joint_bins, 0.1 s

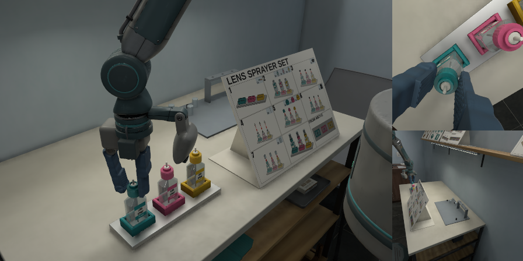R joints -45 54 93 0 33 -80, 451 419 113, 0 0 -100, -82 -57 0, 28. Torso joints 321. Base. Camera 2 714 532, 61 -63 -48, -72 -70 -1

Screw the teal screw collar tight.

128 128 128 128 127 138 54 128 128 128 128
